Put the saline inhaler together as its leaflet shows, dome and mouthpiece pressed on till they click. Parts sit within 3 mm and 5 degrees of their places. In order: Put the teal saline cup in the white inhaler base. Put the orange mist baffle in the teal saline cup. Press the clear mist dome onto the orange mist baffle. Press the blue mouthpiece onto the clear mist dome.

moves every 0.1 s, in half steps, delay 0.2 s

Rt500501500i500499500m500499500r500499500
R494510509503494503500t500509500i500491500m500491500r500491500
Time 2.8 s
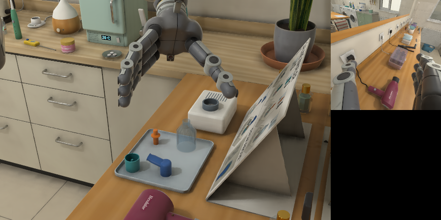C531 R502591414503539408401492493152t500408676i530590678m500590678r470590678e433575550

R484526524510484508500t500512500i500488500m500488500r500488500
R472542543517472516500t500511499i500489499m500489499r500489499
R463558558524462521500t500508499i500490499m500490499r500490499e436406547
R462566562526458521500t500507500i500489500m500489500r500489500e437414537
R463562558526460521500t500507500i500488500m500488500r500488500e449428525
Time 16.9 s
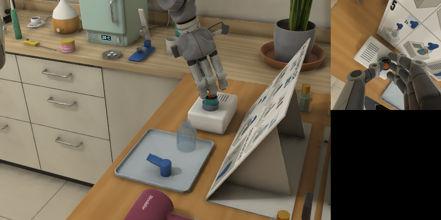C531 R526647518533594496520489403009t500485676i530513677m500517679r470514677e422539557

Rt500501500m500497499
Rm500498499
Rt500501500m500499500
Rt500499500i500501500m500501500r500501500
Rt500498500i500502500m500502500r500502500
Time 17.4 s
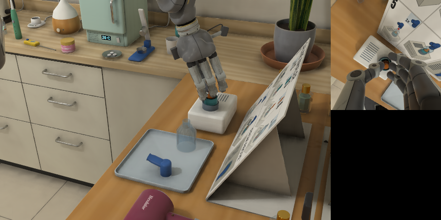C531 R526647518533594496520489403010t500484676i530514678m500518679r470514678e422539557

Rt500496500i500504500m500503500r500504500
Rt500495500i500505500m500504500r500505500
Rt500493499m500502499
Rt500493499i500503500
Rt500497500m500499499
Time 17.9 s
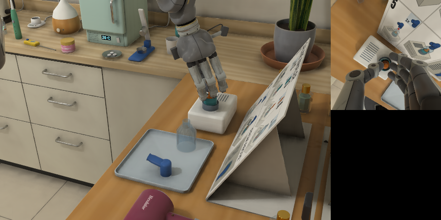C531 R526647518533594496520489403017t500481676i530518678m500521679r470518678e422539557

hold
hold
Rt500501500
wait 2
R495482491t500494500i500507500m500506500r500507500
R487464480502502501500
R469464453502504501500
R454474427502504501500e495462491
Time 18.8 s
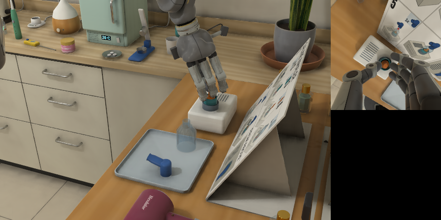C531 R525644517533594496520489403025t500475676i530523678m500523678r470523678e421536556

R446486415504504500500e503464486
R444498415504506500500e511468483
R448514421504506500500e519484484
R456526433
R472528456502504501500
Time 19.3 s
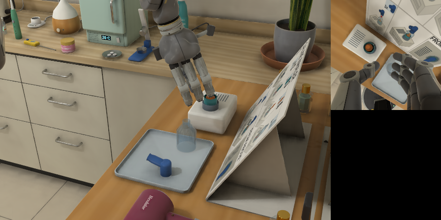C531 R512640497533594498515492401032t500471676i530527678m500527678r470527678e423527552

R487524480
R494516493
R498510499
hold
hold
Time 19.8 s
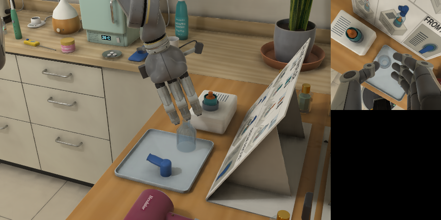C531 R507646489533594498513494401032t500471676i530527678m500527678r470527678e426529551

hold
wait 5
R503518499
R504536500
R504536500
R502526501t500504500i500496500m500496500r500496500
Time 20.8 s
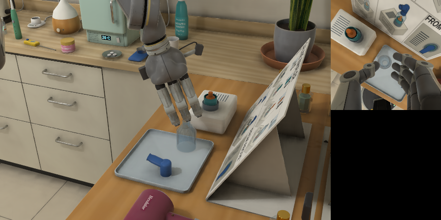C531 R507649489533594498513494401032t500471676i530527678m500527678r470527678e428533551

R500514500t500510500i500490500m500490500r500490500
R500506500t500507498i500497499m500497499r500497499
R500504500t500502500i500498500m500498500r500498500
Rt500502500i500499500m500499500r500499500
Rt500512496i500493498m500492498r500493498
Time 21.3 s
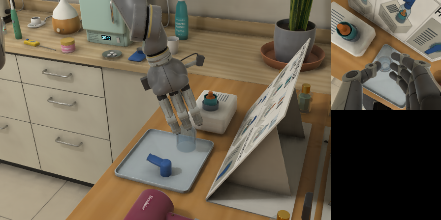C531 R508654489533594498513494401020t500478675i530521677m500521678r470521677e429536552

Rt500523490i500487496m500487496r500487496
Rt500527487i500486495m500484494r500486495
Rt500523489m500482494
R500496500t500519491i500494498m500476492r500493498
R502478501t500517492m500473490
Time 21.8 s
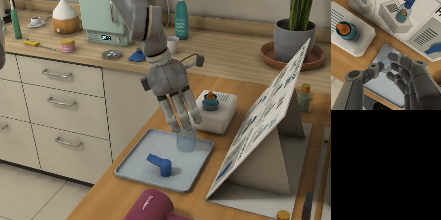C531 R508654489533594498513494401015t500487672i530509674m500525679r470509674e429536552

R504454506t500514494i500499500m500473491r500498500
R513430520t500512495i500501501m500475492r500501501e474452500
R522418535t500510496i500502502m500479494r500503502e467450502
R532418550t500509497i500503502m500481495r500504502e464454503
R538426561t500507498i500504502m500483495r500504502e469468502
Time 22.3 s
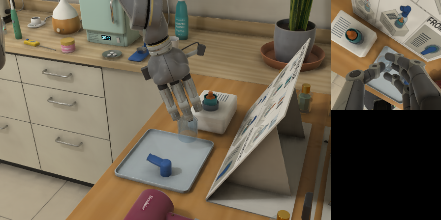C531 R510643492533594498513494401015t500486673i530506673m500525679r470505673e424526552

R544436567t500504499i500504502m500484495r500504502e474484507
R549446572t500502500i500505502m500486496r500504502e482498508
R548464573t500501499i500505501m500488496r500505501e490510509
R542484567t500500499i500504501m500490496r500505501e499520508
R529504544t500500499i500504501m500492497r500504501
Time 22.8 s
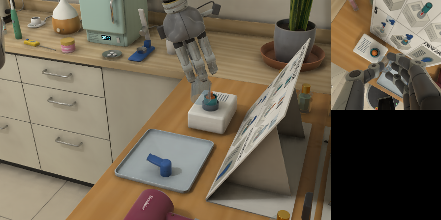C531 R521625510533594498513494401017t500483675i530512676m500523679r470511676e417522553

R514518519t500503499i500502501m500491497
R505516504t500508497i500499500m500490497r500499500
R500508500t500515494i500495498m500487496r500495498
R498504499t500517493i500493497m500486495r500493497
Rt500515494i500495498r500495498
